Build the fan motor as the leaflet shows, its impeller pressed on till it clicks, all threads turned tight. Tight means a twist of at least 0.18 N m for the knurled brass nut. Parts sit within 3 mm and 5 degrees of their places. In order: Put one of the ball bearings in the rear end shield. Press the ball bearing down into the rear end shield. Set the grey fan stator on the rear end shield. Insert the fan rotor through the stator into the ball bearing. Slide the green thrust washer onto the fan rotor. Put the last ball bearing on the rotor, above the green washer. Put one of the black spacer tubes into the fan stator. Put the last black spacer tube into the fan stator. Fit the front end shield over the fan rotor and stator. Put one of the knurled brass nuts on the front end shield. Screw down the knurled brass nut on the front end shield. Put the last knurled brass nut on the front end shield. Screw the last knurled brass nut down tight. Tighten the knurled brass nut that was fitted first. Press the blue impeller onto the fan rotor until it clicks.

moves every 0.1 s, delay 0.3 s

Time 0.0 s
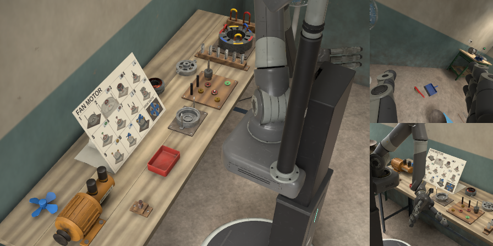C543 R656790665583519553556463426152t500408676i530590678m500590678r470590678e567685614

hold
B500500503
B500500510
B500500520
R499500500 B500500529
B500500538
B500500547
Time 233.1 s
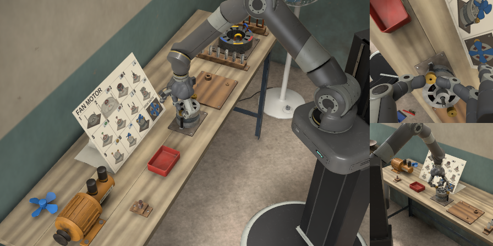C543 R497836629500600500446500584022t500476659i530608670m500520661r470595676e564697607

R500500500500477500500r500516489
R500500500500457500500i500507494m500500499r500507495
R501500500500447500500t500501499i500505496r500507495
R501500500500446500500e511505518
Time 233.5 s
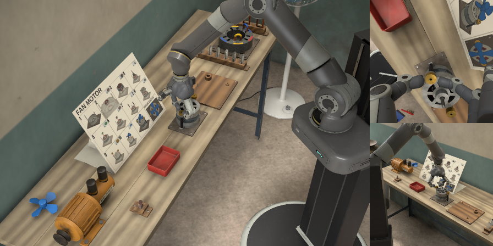C543 R497836628500600500434500575027t500474658i530619662m500524661r470614666e565698608

R500500500500446500500i500503497r500505495
R500500501500446500500r500505496
R500500500500447500500
R500500500500450500500
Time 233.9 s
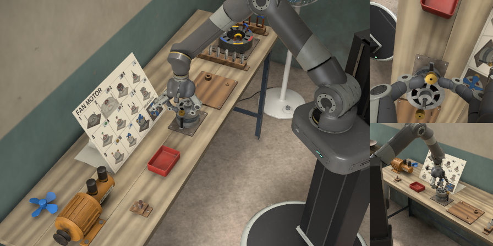C543 R497836628500600500401500514026t500474658i530623658m500523660r470619662e568699613

R500500500500468500500r500505496
R500500500500489500500
hold
hold
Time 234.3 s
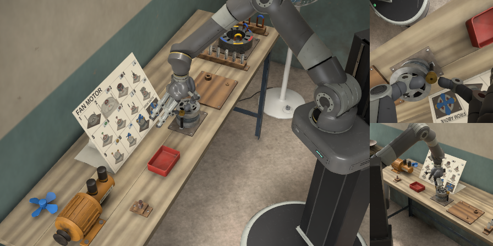C543 R497836629500600500421500439026t500474658i530624657m500523660r470622659e571702620

R500500500500500500500t500505500m500495500
hold
hold
Rt500503500m500495500
Rt500498500m500499500
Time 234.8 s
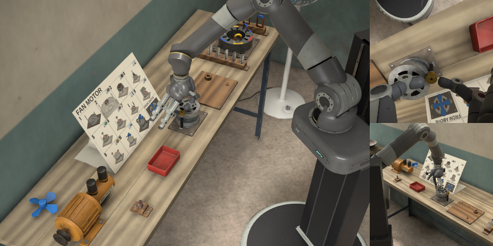C543 R497836629500600500421500438022t500476658i530624657m500522660r470625657e571702620

Rt500504497i500497503m500490495r500497503
Rt500511493i500493506m500480488r500494505
Rt500517490m500473482r500493506
Ri500492506r500492506
Rt500518490i500492506m500471482r500492506
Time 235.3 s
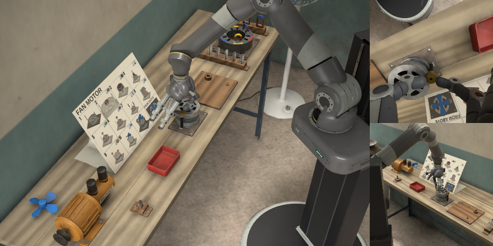C543 R497836628500600500421500438018t500478657i530624658m500519660r470624658e571702620

Ri500492506r500492506
Ri500492505r500492505
Ri500492505m500471481r500492505
R500500501500509500500i500492505r500492505e501501502
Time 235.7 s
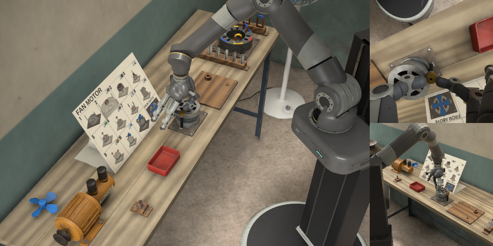C543 R497836628500600500421500438017t500478658i530614666m500519660r470614665e571702620

R500500500500527500500i500492505r500492505
R501500500500540500500i500493504r500492504
R500500500500544500500
R500500501500545500500
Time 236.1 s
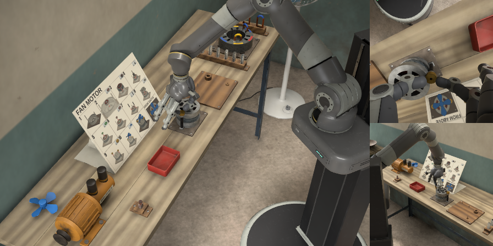C543 R497836628500600500419500442017t500478658i530606671m500519661r470606671e571702620

R500500500500546500500i500498501r500496502
R500500500500537500500
R500500500500519501500
hold
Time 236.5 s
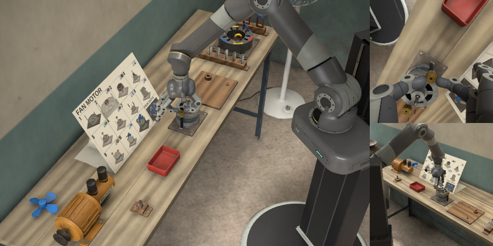C543 R497836629500600500400500510017t500478658i530599675m500519661r470598675e567699613

hold
R500500499500519500500e498499497
R500500499500537500500
R501500500500543500500
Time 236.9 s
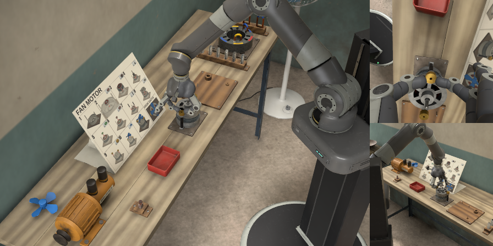C543 R497836629500600500406500534017t500478658i530598675m500518661r470595676e567699612

R500500500500541500500
R500500500500526500500
R500500500500510500500
hold
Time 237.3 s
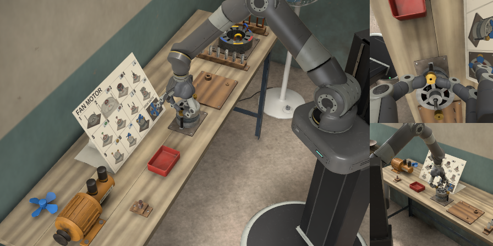C543 R497836629500600500434500575017t500478659i530598675m500518661r470595677e564697608

hold
Rt500510495m500484492
Rt500500499m500499500
Rt500498500m500501500
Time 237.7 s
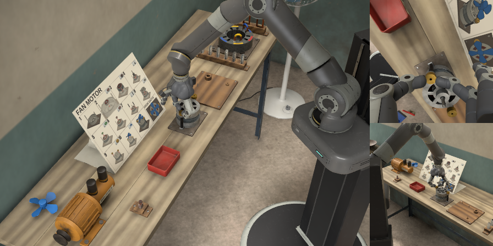C543 R497836629500600500446500584017t500478659i530598675m500518661r470595677e564697607

Rt500497500m500503500
Rt500496500m500505500
Rt500495500i500508496m500506500r500509496
Ri500516491r500517491
Rt500498499i500516490r500518489
Rt500500499i500512492r500514491
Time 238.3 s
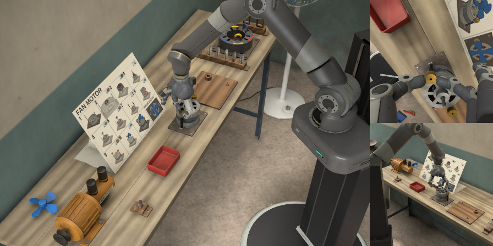C543 R497836629500600500446500584023t500475659i530598675m500521661r470595676e564697607

Ri500509493m500500499r500512491
Ri500509492r500511491
Ri500506495
Ri500508493
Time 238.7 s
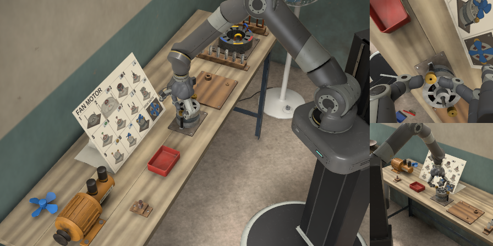C543 R497836629500600500447500584029t500473658i530615665m500525661r470615665e564697607

hold
Ri500504496r500505496
R500497500i500501499
R500493500r500505496
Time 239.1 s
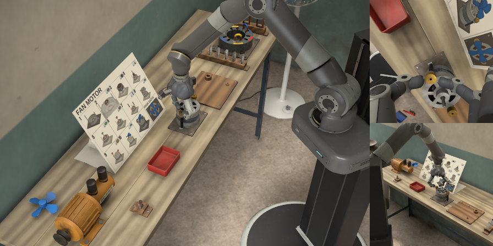C543 R497836629500600500446500584028t500473658i530624658m500524660r470619662e564697607

R500490500
R500488499
R500490500r500501499
Rr500502498
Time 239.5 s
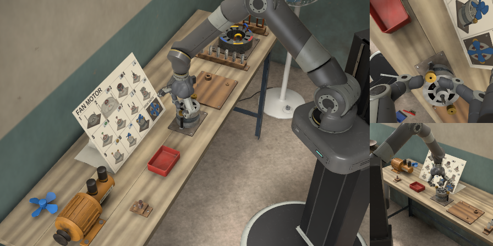C543 R497834629500600500447500585028t500473658i530625657m500524660r470624657e564696606

hold
hold
Rt500498503m500503503
Rt500485513m500517513
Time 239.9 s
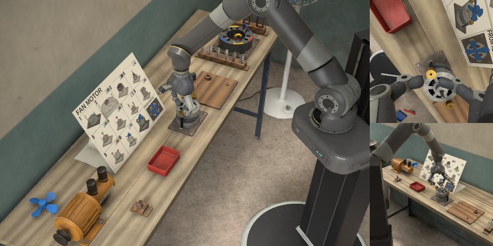C543 R497831629500600500446500584028t500473658i530625657m500524660r470623659e566694606

Rt500462521m500541520
Rt500446517m500551516
Rt500452508m500545506
Rm500530499
Rt500482496m500515497
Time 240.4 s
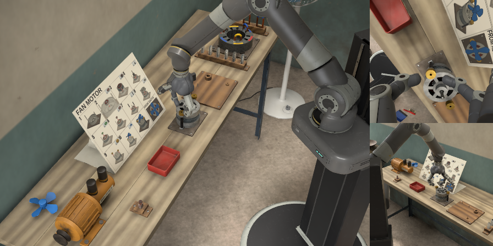C543 R497831629500600500446500584076t500452674i530625657m500551677r470623659e566694606

hold
Rt500495498m500502499
R500496499
R500489498
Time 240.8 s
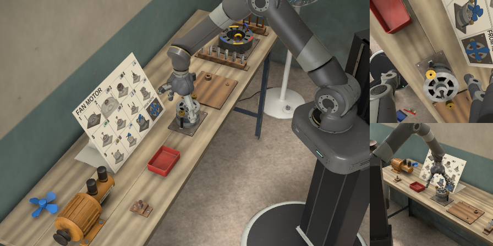C543 R497831629500600500446500584152t500412678i530625657m500589679r470623659e566694606

R497484490501504501500e506490493
R494484477501509502500
R491487465501513502500t500509500m500491500r500502498
R489489459501516502500t500513500m500487500
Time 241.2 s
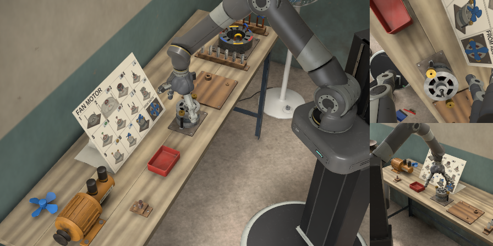C543 R497828628500600500447500585152t500407676i530625657m500591678r470623659e567692604

R489490456501517503500t500512500m500488500
R489490457501517503500t500509500m500489500
R489490456501517503500t500508500m500488500
R488491456501517503500t500507500m500488500
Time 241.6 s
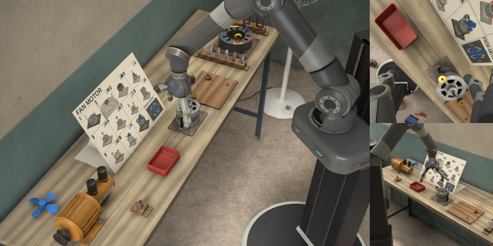C543 R493823615497600502463497593145t500415676i530625657m500582678r470622659e567688596

R488491456501517503500t500507499m500488500
R489490457501517504500t500506499m500488500
R489490457501517504500t500507499m500488500
R489490456501517503500t500508500m500488500e499497472
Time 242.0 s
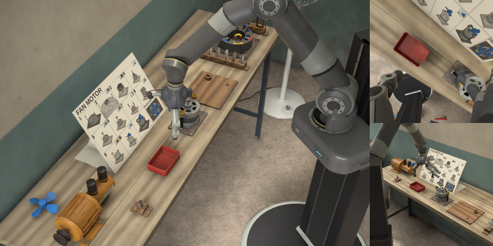C543 R488818593492600505493494600118t500426676i530625657m500567678r470622660e565683578

R488490456501517503500t500509500m500488500
R488490457501517503500t500510500m500488500
R488490456501518503500t500510500m500488500
R489491456501517503500t500510500m500488500
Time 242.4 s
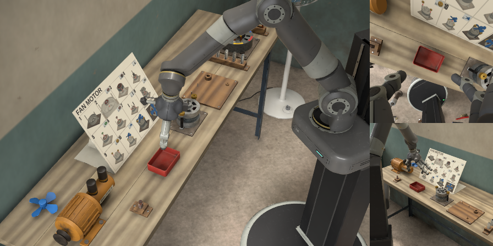C543 R483814576489599509516493598099t500432676i530625657m500554678r470622660e565681568

R488491456502517503500t500510500m500488500
R488491457502517503500t500509500m500489500
R488491456501517504500t500511500m500495500
R488490456501517504500t500512500m500496500
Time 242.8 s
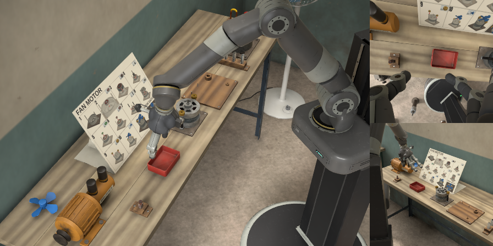C543 R477809555488598514545493589072t500444676i530625657m500539678r470622660e564682551

R489491458501517503500t500512500e495511475
R489492459501516503500t500512500
R490493466501513503500t500501500m500498500
R493494475501509502500t500507499i500497502m500488497r500501499
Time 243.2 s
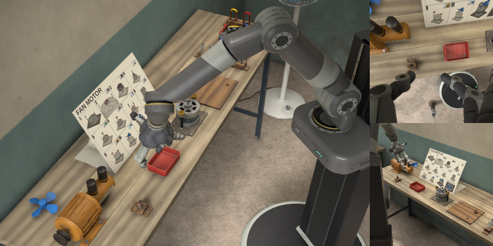C543 R472805536487597519567494574052t500456676i530625657m500531678r470622660e563686538

R497497486500505501500t500504500i500499500m500499500r500503497
R498499495500502501500t500505500i500501499m500502500
Rt500501500m500505501
Rt500503500m500503501r500505496
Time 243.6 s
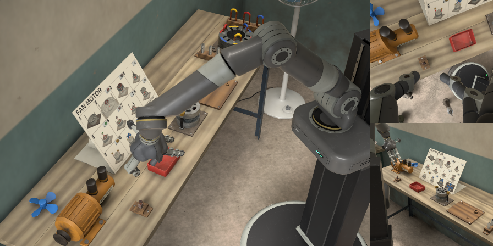C543 R469802522488597523580496560038t500463676i530623658m500525677r470621660e561690531

hold
Rm500501500r500503497 B503500499
B510500496
B521500492
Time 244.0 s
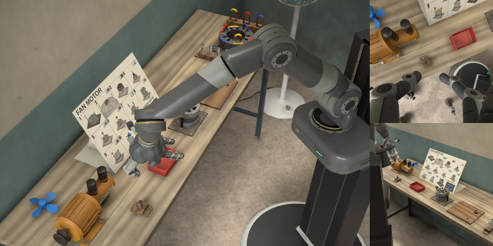C543 R468802522487596523580496559039t500466676i530625656m500529678r470623658e562690531

B533500488
B543499485
B551499482
B557499481
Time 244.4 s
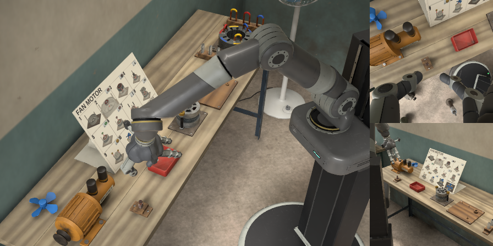C543 R462802522487596523581497558038t500468676i530625656m500529678r470625657e553690529

B562499479
B565499477
R500500501 B565499476
R500500501 B564499476
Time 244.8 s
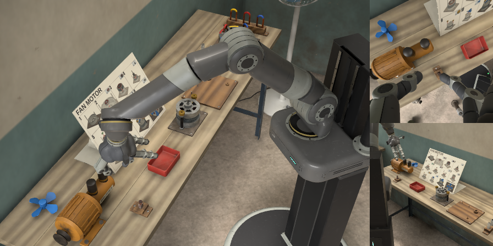C543 R439802523489596524584496553038t500468676i530625656m500529678r470625657e528690524

B560499478
B554499480
B547499483
R501498500 B539499486
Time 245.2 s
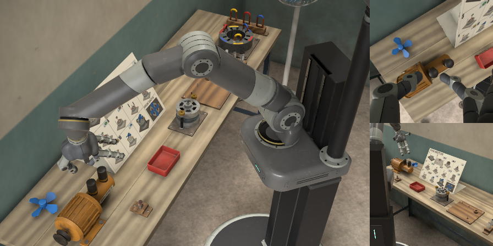C543 R410802526491596525588496547038t500468676i530625656m500529678r470625657e500690521

B529499490
B517500495
R502499500 B506500499
hold
